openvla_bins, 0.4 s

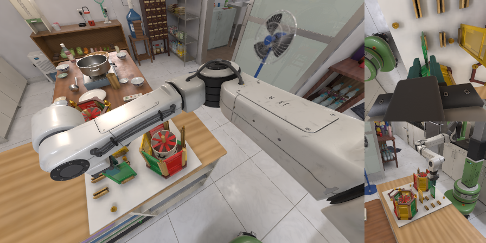R -232 155 411, 1 62 78, -51 -67 54, 22. Base. Camera 1405, 0 -62 -78

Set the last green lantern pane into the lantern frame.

128 133 134 128 128 128 59 128 128 128
